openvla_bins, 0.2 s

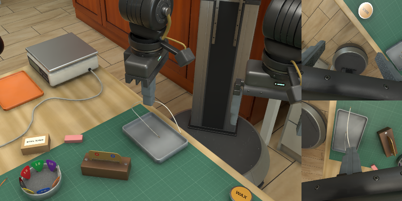R -4 -4 720, 2 78 63, -39 59 -71, 0. L 220 42 641, 1 78 63, -97 -15 21, 110. Camera 577, -1 -78 -63

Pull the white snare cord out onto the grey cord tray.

128 154 146 128 128 128 0 128 128 128 128 128 128 255
